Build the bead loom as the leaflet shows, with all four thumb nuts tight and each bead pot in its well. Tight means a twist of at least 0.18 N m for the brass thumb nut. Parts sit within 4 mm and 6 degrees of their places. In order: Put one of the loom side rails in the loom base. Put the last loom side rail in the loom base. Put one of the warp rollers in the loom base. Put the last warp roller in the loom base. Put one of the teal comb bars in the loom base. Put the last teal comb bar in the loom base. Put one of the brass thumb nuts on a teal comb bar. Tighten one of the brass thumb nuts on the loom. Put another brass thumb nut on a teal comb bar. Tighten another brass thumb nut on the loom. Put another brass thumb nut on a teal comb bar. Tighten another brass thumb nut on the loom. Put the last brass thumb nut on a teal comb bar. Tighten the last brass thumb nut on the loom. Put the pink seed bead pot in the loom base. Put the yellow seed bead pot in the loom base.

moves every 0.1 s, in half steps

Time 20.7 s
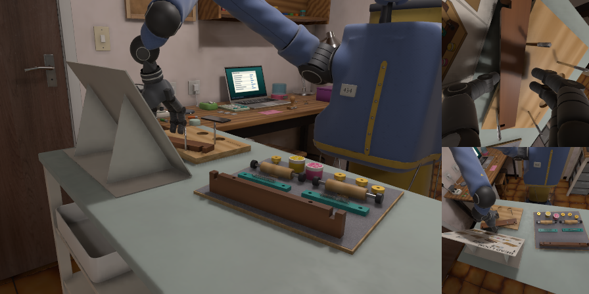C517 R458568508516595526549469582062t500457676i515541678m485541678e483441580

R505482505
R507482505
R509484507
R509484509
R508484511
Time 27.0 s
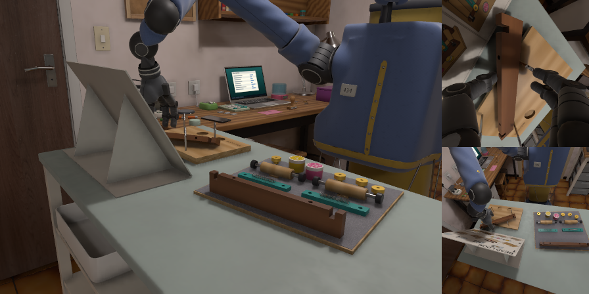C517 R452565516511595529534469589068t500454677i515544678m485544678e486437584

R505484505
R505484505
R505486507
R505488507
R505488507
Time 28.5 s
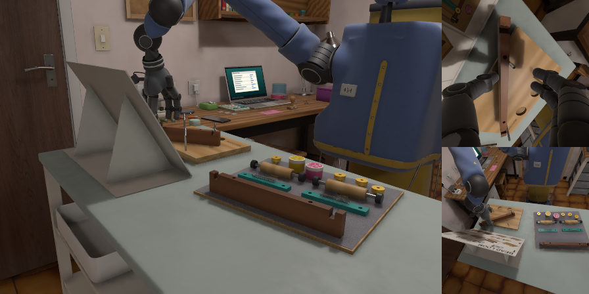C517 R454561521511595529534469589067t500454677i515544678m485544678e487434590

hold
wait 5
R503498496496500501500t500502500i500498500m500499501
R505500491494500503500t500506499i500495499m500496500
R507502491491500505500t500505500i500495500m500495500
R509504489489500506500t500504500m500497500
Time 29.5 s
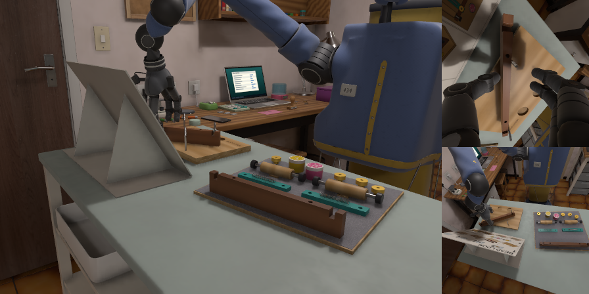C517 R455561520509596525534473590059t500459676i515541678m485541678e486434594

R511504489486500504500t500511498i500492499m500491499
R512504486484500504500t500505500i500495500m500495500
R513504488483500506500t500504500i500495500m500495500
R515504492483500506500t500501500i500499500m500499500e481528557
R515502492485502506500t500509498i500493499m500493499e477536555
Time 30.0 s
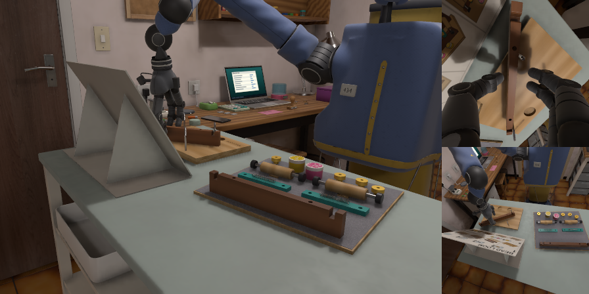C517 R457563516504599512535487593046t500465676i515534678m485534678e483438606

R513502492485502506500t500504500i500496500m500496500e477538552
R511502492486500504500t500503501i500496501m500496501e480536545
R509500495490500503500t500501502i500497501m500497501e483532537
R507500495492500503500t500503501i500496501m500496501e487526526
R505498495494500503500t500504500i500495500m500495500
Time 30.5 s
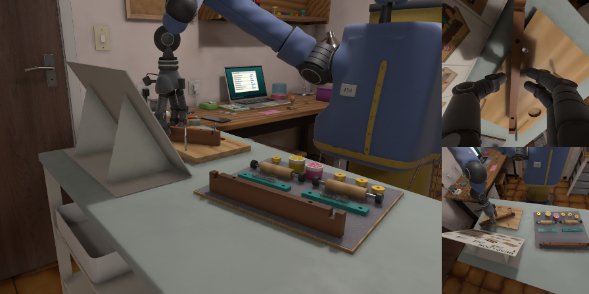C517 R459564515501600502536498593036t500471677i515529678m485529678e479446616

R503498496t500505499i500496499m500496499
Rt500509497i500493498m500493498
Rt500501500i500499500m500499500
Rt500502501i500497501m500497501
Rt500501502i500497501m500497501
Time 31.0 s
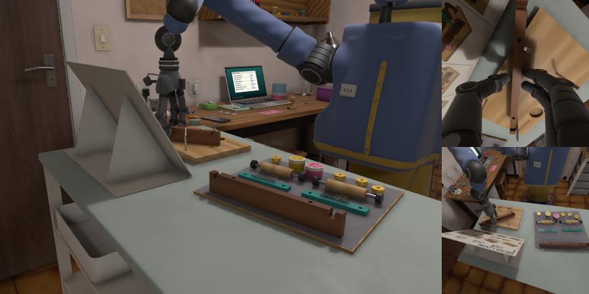C517 R459565514500600500536500593023t500477676i515523678m485523678e479446617

Rt500503501i500496500m500496500
Rt500505500i500494500m500494500
Rt500505500i500495500m500495500
Rt500505500i500495500m500495500
Rt500501500i500499500m500499500
Rt500508496i500493497m500493497
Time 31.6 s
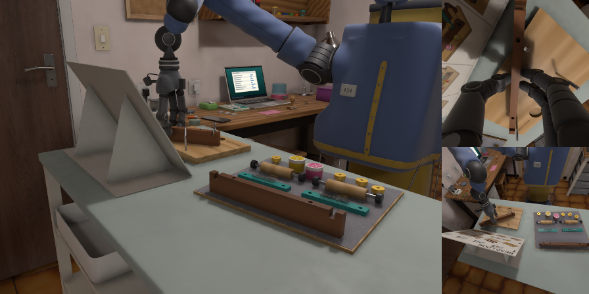C517 R459564514500600500536500593013t500482677i515518679m485518679e479446617

Rt500516492i500487494m500487494
Rt500522489i500483492m500483492
hold
Rt500520491
Ri500484494
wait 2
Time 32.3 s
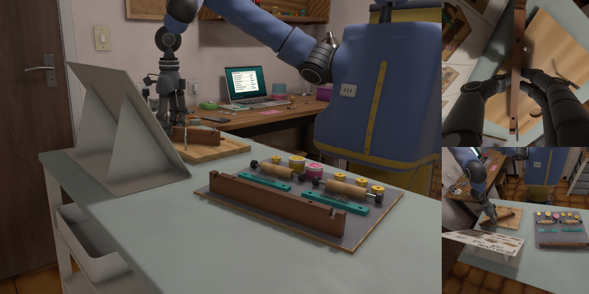C517 R459565514500600500536500593010t500484676i515516678m485516678e479446617

R501472496
R501444492
R501422492
R501414494500502500500e522466501
R499432496500512500500e518474500
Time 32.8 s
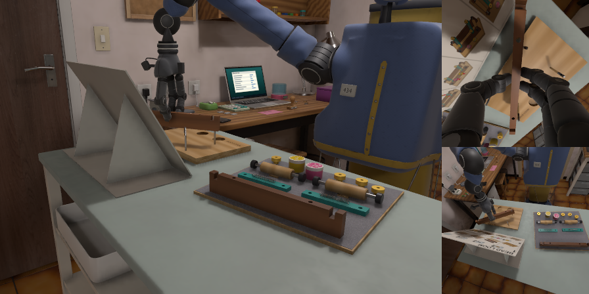C517 R459550513500600500537500593010t500484676i515516678m485516678e483440618

R502456498500524500500e508488499
R502480498500532500500e498502498
R502490498500536500500e494506499
R502494500500538500500
R502494500500540500500
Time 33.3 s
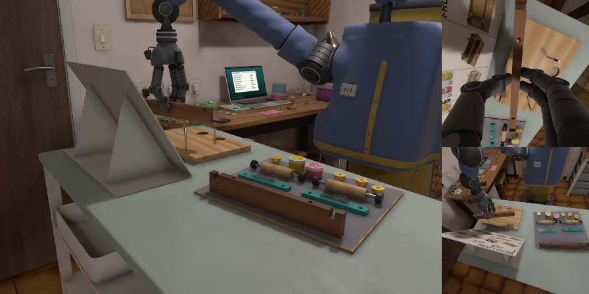C517 R459545512500600500562500579010t500484676i515516678m485516678e483439618

R502494500500538500500
R502496500500538500500
R504496499500538500500
R504496499500538500500e496506497
R502494498500538500500
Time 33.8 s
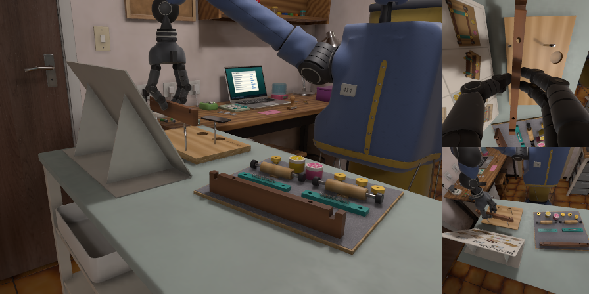C517 R459545512500600500586500551010t500484676i515516678m485516678e482441618

R502494498500538500500
R502496500500538500500
R502496500500538500500
R502496500500538500500e501498496
R502496498500538500500e515478492
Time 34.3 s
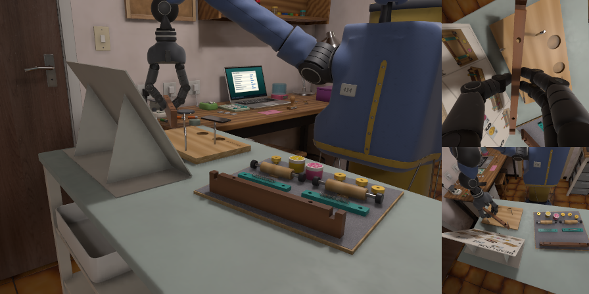C517 R458544512500600500598500517010t500484676i515516678m485516678e481442618

R504494497500538500500
R504494499500538500500
R500498502500538500500e494508501
R500496500500538500500
R504494497500538500500
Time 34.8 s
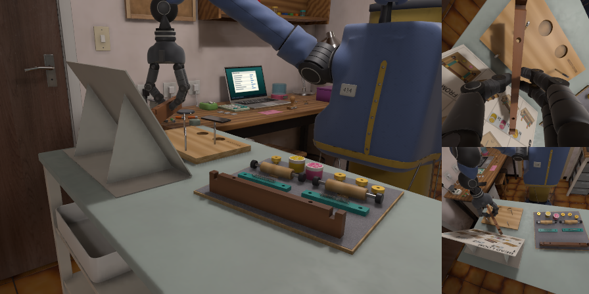C517 R458544512500600500598500481010t500484676i515516678m485516678e483440617

R504496499500538500500
R502496500500538500500
R502496500500538500500e496508501
R502496498500538502500
R502496498500540502500e504492497
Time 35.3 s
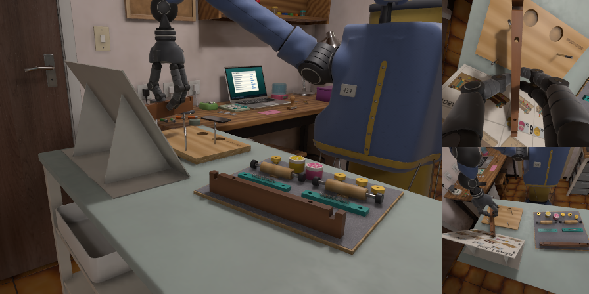C517 R458544512500600500585500448010t500484676i515516678m485517677e481442618

R502496500500540500500e512482496
R502496500500538500500
R502496500500538500500
R502498498500538500500e494508499
R502498500500538500500
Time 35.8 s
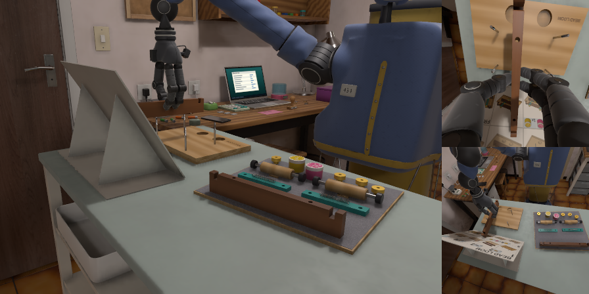C517 R458544511500600500561500421010t500484676i515516678m485517677e483440617

R502496500500538500500i500483493m500483494
R502496500500540500500
R502496498500540500500e494508499
R502496498500538500500
R504496499500538500500e496504499
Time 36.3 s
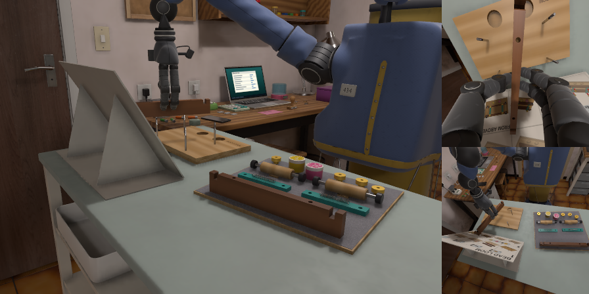C517 R458544511500600500532500405010t500484676i515516678m485517678e481442617

R504496499500538500500e508488497
R502496500500538500500e511484494
R502494500500538500500
R502496500500538500500
R502498500500538502500e494508501
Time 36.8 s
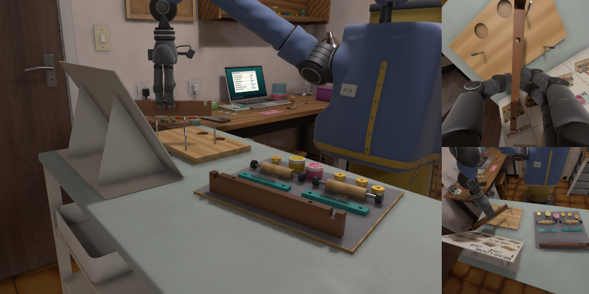C517 R458544511500600500492500400010t500484676i515516678m485517678e483440617

R502498500500538502500
R504496497500538500500
R504496499500534500500
R502496500500522500500
hold
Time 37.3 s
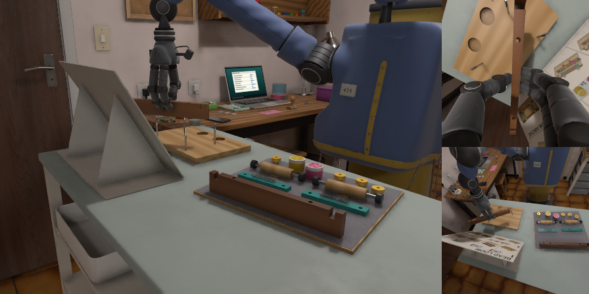C517 R457544511500600500462500407010t500484676i515516678m485517678e481442617

hold
hold
R504496499500516500500e498502500
R504496499500532502500
R502496500500538502500e500500498
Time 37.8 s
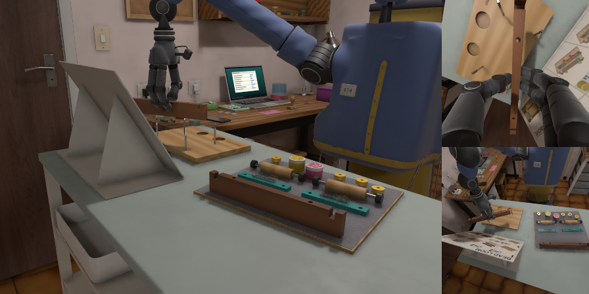C517 R457544511500600500454500411010t500484676i515516678m485517678e481442617

R502498500500538500500e510484497
R502496498500538500500
R504494497500538500500e500500500
R502498500498538500500
R502496500498538500500
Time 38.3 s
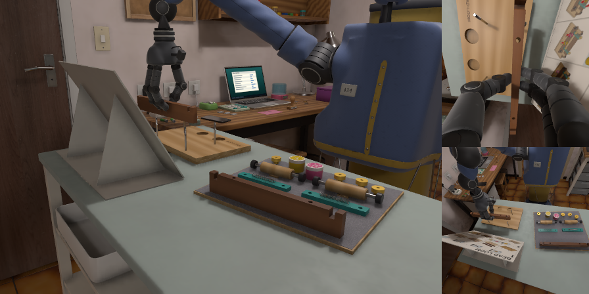C517 R457544511500600500423500436010t500484676i515516678m485517678e482440617

R502496500500538500500
R502496500500538500500e496506497
R504496499500538502500
R504496499500538502500
R502496498500538500500e474542501
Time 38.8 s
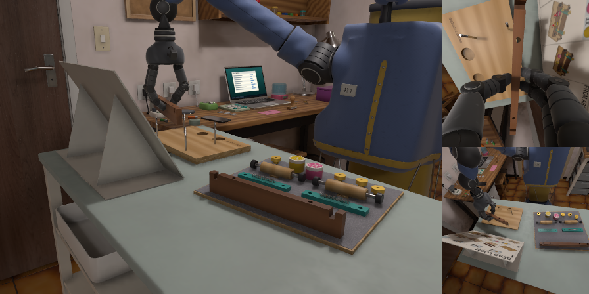C517 R457544511500600500406499467010t500484676i515516678m485517678e481442617

R500498500500530500500e458568504
hold
R502496500e488522498
R506492497500500500500e494510497
hold
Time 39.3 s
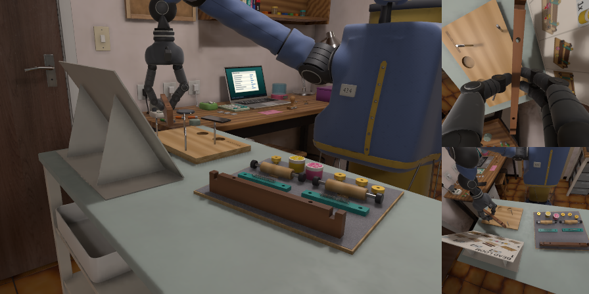C517 R457544511500600500402500480010t500484676i515516678m485517678e476451618

hold
hold
R505498495502488500500e507486493
R509498491502478500500e518468485
R510496485500470500500e524460483
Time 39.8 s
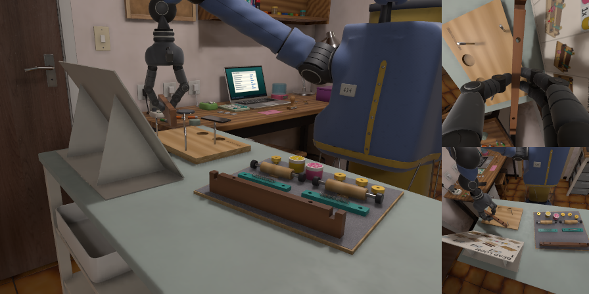C517 R457545510500600500404500472010t500484676i515516678m485517678e478447616

R512498484500466500500e522462483
R510498487500466500500e514474484
R510500487500468500500e506490485
R508498487500472500500
R509498491500478500500
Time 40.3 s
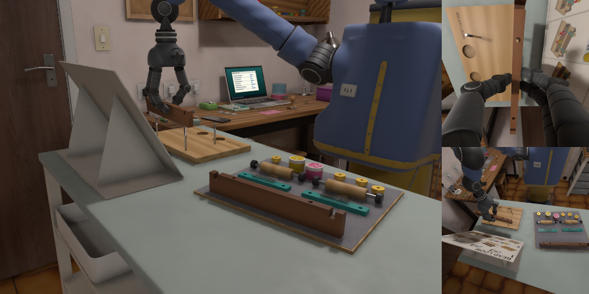C517 R459545506500600501416501445010t500484676i515516678m485517678e482440611

R507496493500486500500
R505498495500492500500
hold
hold
hold
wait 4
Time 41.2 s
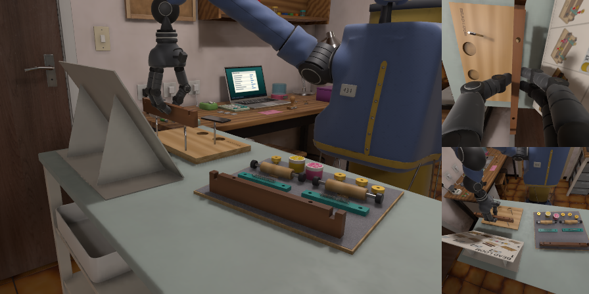C517 R460545505501600501421501439010t500484676i515516678m485517678e482440610

R504496499498500502500
R507500495
R509502493498500502500
R511502492499500504500t500519492i500482492m500483493
R509500493497502504500
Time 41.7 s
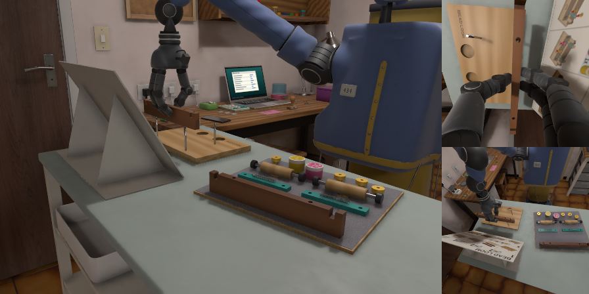C517 R461547503498600499421498439010t500484676i515516678m485516678e482441611

R507502495
R506506497
R504508499
R502506500
R502502500
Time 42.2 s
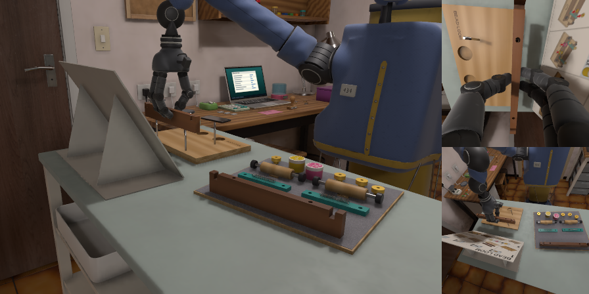C517 R462549503498600498420497440010t500484676i515516678m485516678e481442611

hold
R504496499
hold
R504502499
R502520500e494508497
R502536500
R504544499
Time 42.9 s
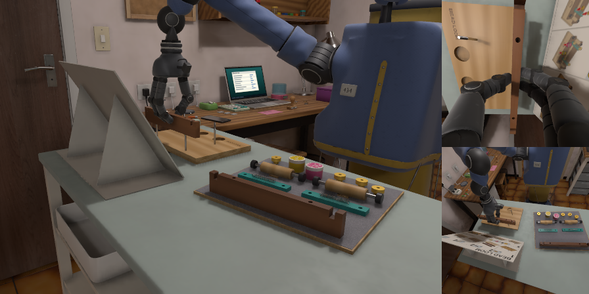C517 R462553503498600498420497440010t500484676i515516678m485516678e479444610

R502544500
R502538500
R504532499e490518497
R504520499
R504510501
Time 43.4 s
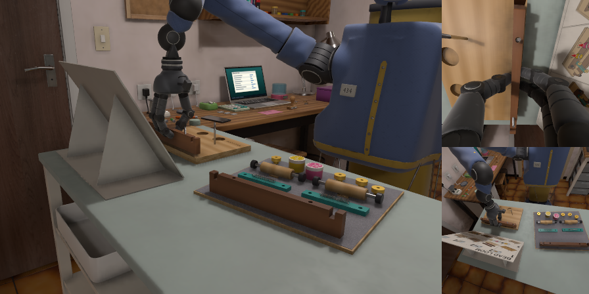C517 R462564503498600498420497440010t500483676i515516678m485516678e476449609

hold
R502498500
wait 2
Rt500513495i500489496m500489496
Rt500503499i500497499m500497499
Rt500499500i500501500m500501500
Rt500498500i500502500m500502500
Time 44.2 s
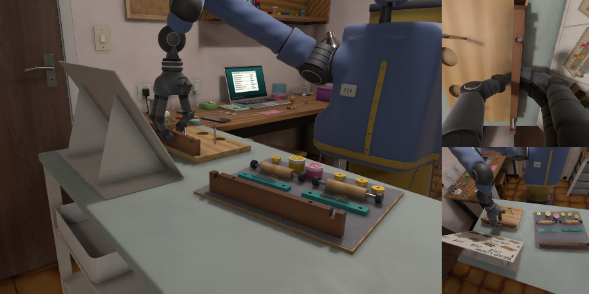C517 R462565503498600498420497440012t500482676i515517678m485517678e476449609

Rt500497500i500503500m500503500
Rt500495500i500505500m500505500
Rt500493500i500506500m500506500
Rt500495500
hold
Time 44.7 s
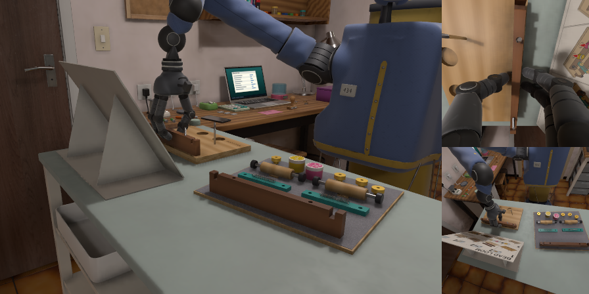C517 R462565503498600498420497440026t500475676i515523678m485524678e476449609

Rm500501500
hold
hold
R504456497500496500500
R509420491500490500500e520464499
R522418469500470502500e527454476
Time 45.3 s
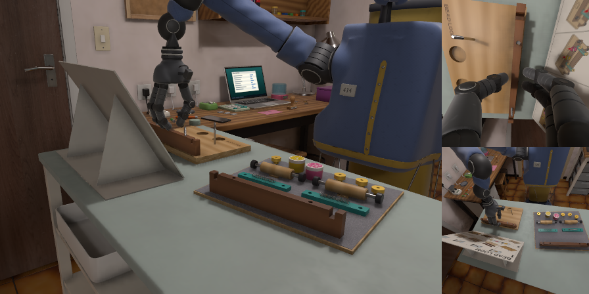C517 R463554501498600497424497435027t500474676i515524678m485525678e479445610

R533444447502450502500e523462448
R536470435504440501500e520472435
R538486434502438500500e516478435
R538494436502436500500e516482437
R538496436500436502500e516486435
